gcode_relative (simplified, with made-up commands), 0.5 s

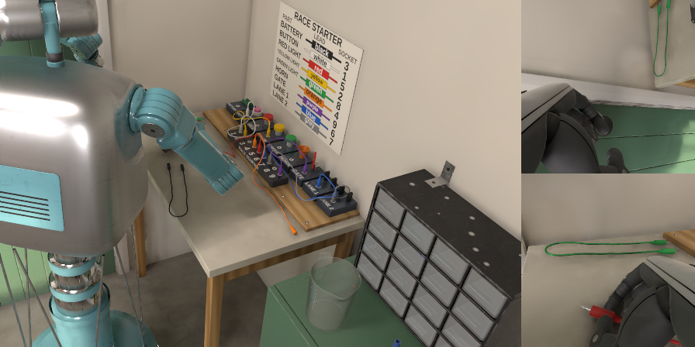R 534 -98 2, 0 60 -80, 100 -1 0, 0, tips 18 35 105, 19 56 107, 7 44 65. L 383 102 295, 4 50 -87, -99 10 1, 12, tips 18 -28 107, 17 -66 108, 7 -44 74. Base. Camera -930 -583 994, 81 7 -58, 15 -98 9

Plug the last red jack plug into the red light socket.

T1 G91 G1 X16.4 Y-29.5 Z83.5 A-15.0 B-0.1 C6.9 S0.2
T1 M100 (thumb) 0.9 -4.0 1.9
T1 M100 (index) -0.7 3.9 1.8
T1 M100 (middle) 0.0 1.0 -0.7
T2 G91 G1 X0.0 Y0.0 Z0.0 A0.0 B0.0 C0.0 S12.5
